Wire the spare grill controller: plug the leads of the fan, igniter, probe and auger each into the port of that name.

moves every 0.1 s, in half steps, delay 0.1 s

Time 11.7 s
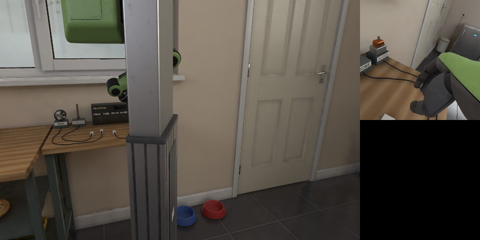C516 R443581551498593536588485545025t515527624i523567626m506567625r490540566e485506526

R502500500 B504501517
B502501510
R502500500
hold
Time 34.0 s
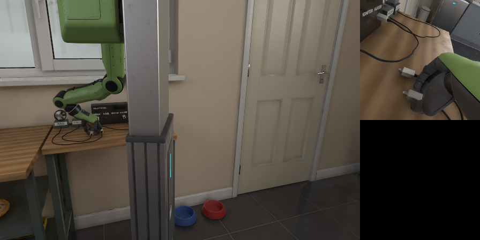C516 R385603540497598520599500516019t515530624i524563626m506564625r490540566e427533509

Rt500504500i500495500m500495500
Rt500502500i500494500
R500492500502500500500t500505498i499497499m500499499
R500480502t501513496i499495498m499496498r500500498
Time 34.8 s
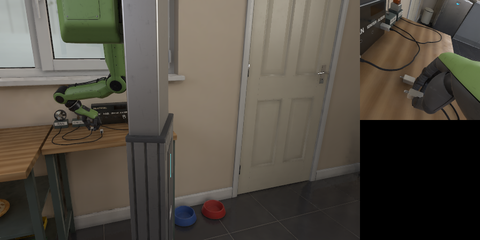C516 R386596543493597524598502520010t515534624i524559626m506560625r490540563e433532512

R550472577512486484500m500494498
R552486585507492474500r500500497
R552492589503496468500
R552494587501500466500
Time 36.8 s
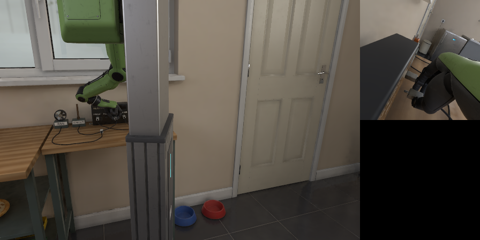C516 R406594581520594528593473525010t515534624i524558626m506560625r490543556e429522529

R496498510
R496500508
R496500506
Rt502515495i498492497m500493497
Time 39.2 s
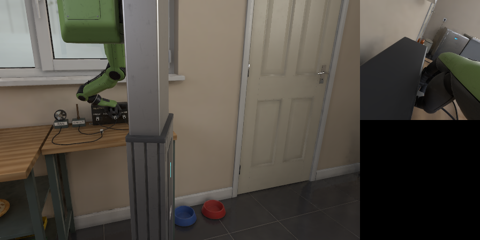C516 R404594585518594528593475526009t514535624i524559626m508560625r490543556e426521530

R500498498t502523491i498487496m498489496
R498498502500500500500t501508498i499496499m499496499
Rt500499500i500501500m500501500
R498498498t501498500i500502500m501502500
R500490496502500498500t501497499i500503499m501503499
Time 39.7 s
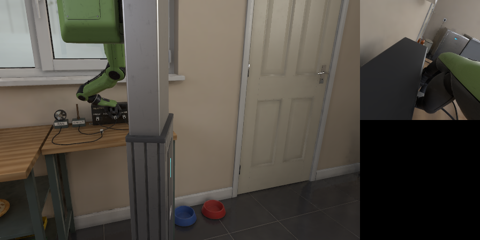C516 R404594586518594528593474526011t514534624i523560626m507561626r490543556e425521530

R502478490502500496500t501497499i500504499m500504499
R501468476504500496500t500493500i500506500m499506500r500498504
R499464456506498498500m499504500r500497506
R490478430506494508500t500497501i500502500r500498508
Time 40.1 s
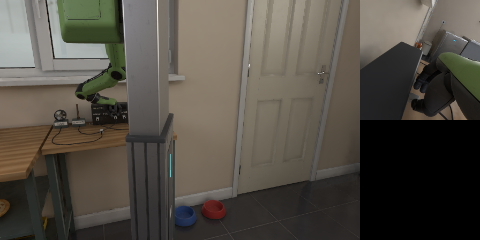C516 R404590583520593529593472526021t515530624i524565625m507565625r490542556e429521530

R486494410506492520500
R486502398505492528500r500500504
R486506398501494532500
R484512404497500528500m499500501
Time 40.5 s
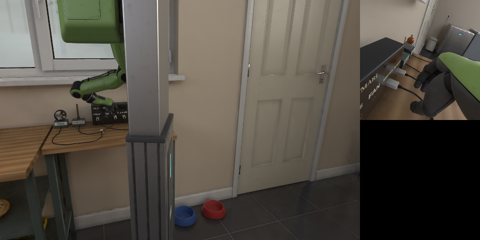C516 R401587569510593534594479529026t515526625i524567625m507567625r490540564e441524526

R484520414490504520500r500500501
R484524430490506512500
R487524448490506508500
R491516472
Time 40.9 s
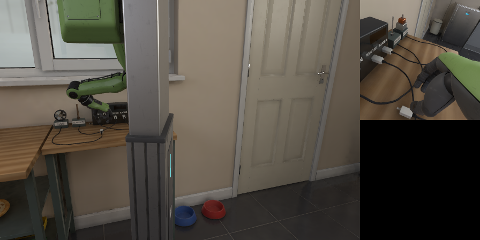C516 R398590548493595531596498528026t515527625i524567625m506567626r490540566e446528517

R498506490498502500500
hold
hold
R494508512500500498500
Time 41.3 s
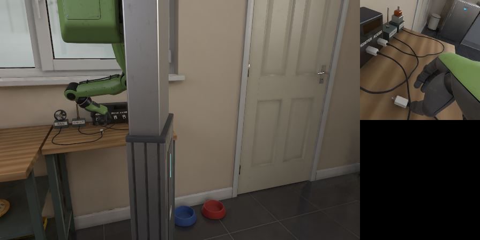C516 R397592545492595529596500527026t515527625i524567625m506567626r490540566e445529515

R491516524500500496500
R487520532500500496500
R487520530498498496500
R491526524
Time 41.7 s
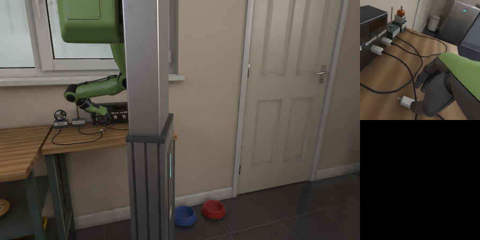C516 R395595549494596528596498526026t515527625i524567625m506567626r490540566e442529516

R496532514496500498500
R502532500
R506526488496500500500
R506516486496500500500
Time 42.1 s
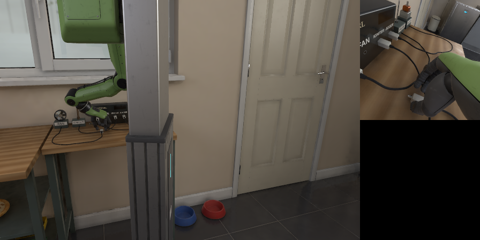C516 R394601552496597526596497527026t515527625i524567625m506567626r490540566e437530516

R504506490
R502504494m500499500
hold
hold
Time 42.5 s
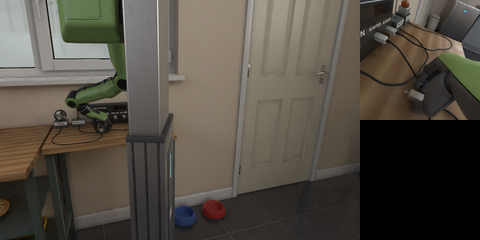C516 R395603550496597524596498527026t515527625i524567625m506567625r490540566e437530515

R498494502500500500500
R498484506502498500500
R494484514
R494492520502498500500m500500499
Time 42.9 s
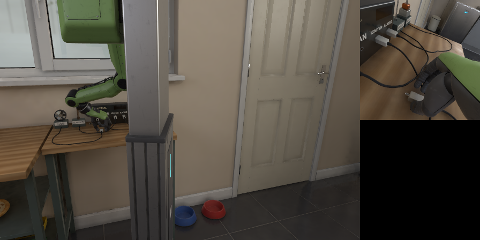C516 R395601551496597525596497528025t515527625i524567625m506567626r490540566e438530515

R494502520
R496510514m500501500
R498512506
R500508498
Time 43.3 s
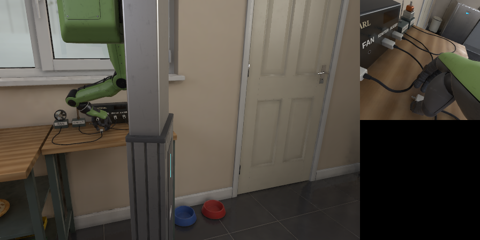C516 R394602555496597525596497528025t515527625i524567625m506567625r490540566e436529517

R504506488498502500500
R506504482
R506502480
R506502482500502502500
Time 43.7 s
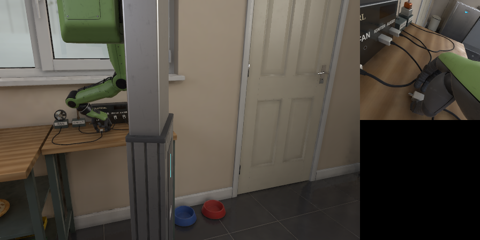C516 R394603552496597524596497527026t515527625i524567625m506567625r490540566e436530516

R504502488
R502502492
hold
hold
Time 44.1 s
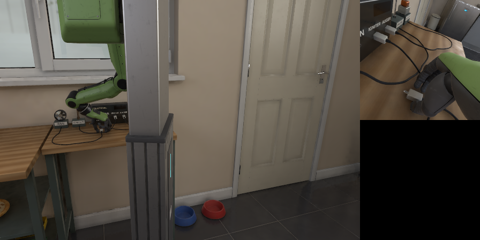C516 R395603550495597524596498527025t515527625i524567625m507567625r490540566e438530515

Rm500500501
hold
Rt500505500i500496500m500496500
R498502500t500506500i500495500m500495500
R498502502t500506500i500495500m499494500
R498502502500500500500t500506500i500495500m499495500
Rt500505500i500495500m500495500
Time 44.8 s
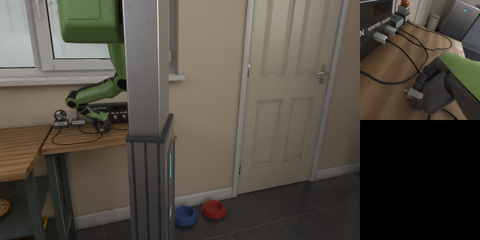C516 R395603550495597524596498527016t515532625i524562625m507563625r490540566e438530515

Rt500500499i500499500m500495500
R498500500m500497500
R498494498500500500500t501510497i499494498m500497498r500500499
R500484496500500498500t502518495i499491497m499494497r500500497
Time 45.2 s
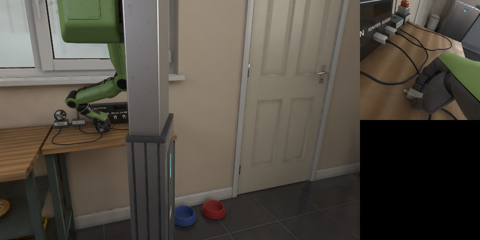C516 R395603550495597524596498527013t515532625i524561626m507559626r490540566e437530515

R504464496502500496500t502523493i498489497m499492496
R504450496504498496500r500500497
R504444508508494500500t502515495i498492497m500494497r500500497
R505448524510490502500i499492497
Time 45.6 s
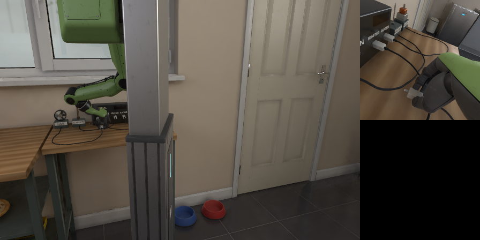C516 R395596549498597526596495527010t514535624i524560626m506560625r490540563e440530516

R503464544508492496500r500500497
R499482558504496488500r500501497
R497492566502502482500
R497498566498506480500r500501498
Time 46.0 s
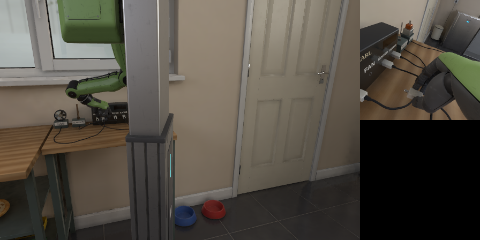C516 R396588558499595531594491532010t514535624i524560626m507560625r490540559e441526522

R497508562496506484500t502516495r500501498
R497520554496504492500t502518494i498491497m499492497
R499524538496502498500t503520493i498490496m499491496r500501499
R498522518i498489496r500501499
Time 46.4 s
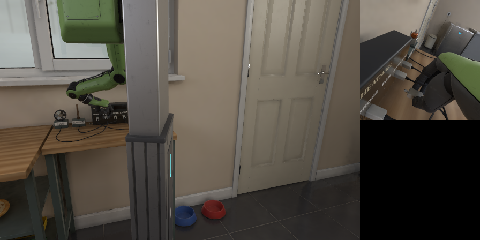C516 R396590571511595528594481529010t514535624i524560626m506560625r490542557e430524526

R498514506498500502500r500501499
R498506502t503517494i498491497m500492497
Rt502515496i498492498m500494498
hold
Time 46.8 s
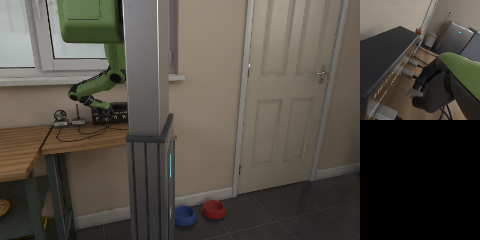C516 R395594574511596526594482529010t514535624i524559625m506560625r490543556e427524526

Rm499493497
Rt502515495
R500500500
R494500510498502498500
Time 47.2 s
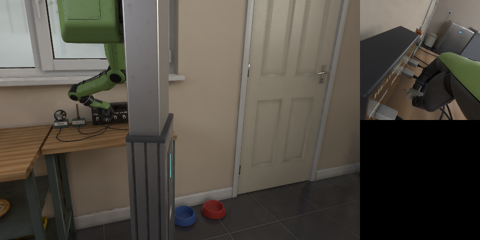C516 R395594574510596526594482529010t514535625i524560626m506560626r490543556e428524526

R488498520
R489498524498502500500
R492500520
R496500514
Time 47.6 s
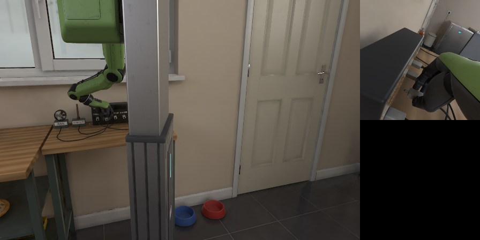C516 R394594577511596525594482528010t514535625i524560626m506560626r490543555e423523527

R498498510
R496498508
R494500506
R496500504500500502500t503516495
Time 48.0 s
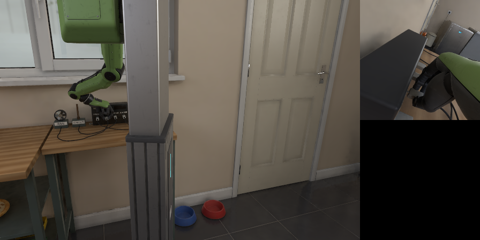C516 R393594579511596525594482528010t513535625i524560626m506560625r490543555e421522527

Rt503518494i499490497m500492497
Rt503519493i499489496m500491496
R498500502500500500500t503520493i498489496
hold
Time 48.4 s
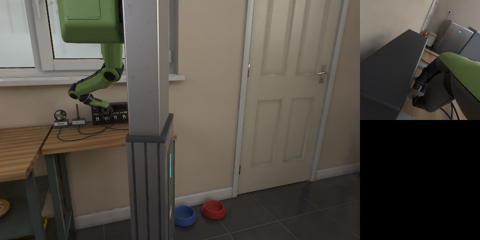C516 R393594580511596525595482527010t514535625i524560626m506560625r490543555e421522527

hold
R496500506t503523491i498487495m499489495
R492500508500500502500t505530486i498484493m499486493
R490500512t505531486i497483493m499485493
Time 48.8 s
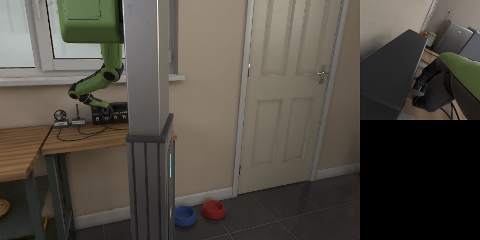C516 R393594580511596524595482527010t513536625i523560626m506560625r490543555e421522527

R488500514500498504500
R486500516
R486500518i498482493
R488500520
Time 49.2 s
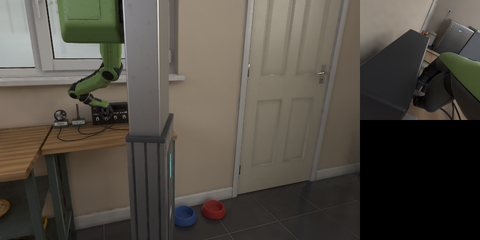C516 R392594581510597524595483527009t512536624i522560626m505560625r490543555e419521528

R488500520
hold
hold
R494500506
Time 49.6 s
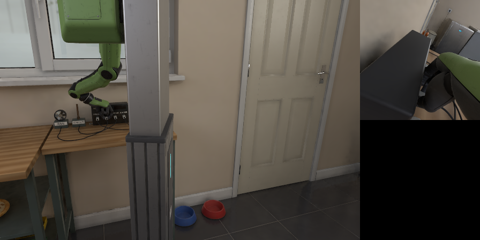C516 R392594582510597523595483527009t511537624i523560626m505561625r490543555e418521528

R500500500502498500500
R502500496
R504500492500500498500
R504500492
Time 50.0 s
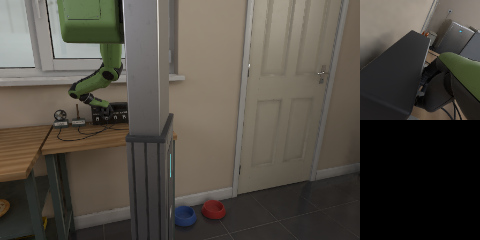C516 R392594582510596524595483527009t513537624i524560626m505561625r490543555e420521528

hold
Rt504531485i497483493
hold
Rt502524490i498487495m500489495
R500498498500500500500t501508498i499496499m500496499
R500498502t500499500i500501500m500501500
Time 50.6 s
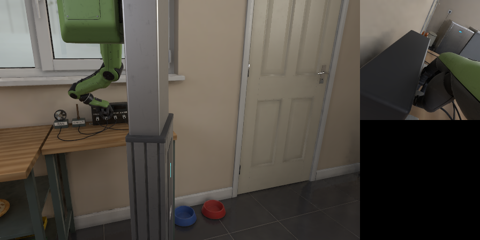C516 R392594581511596524595483527009t514536624i524560626m505560625r490543555e420521528

Rt500498500i499502500m500502500
R500498500t500497500i500503500m500503500
R500492498t501497500i500504500m500504500
R502482494502500498500t501488500i500510500m500511500r500498505
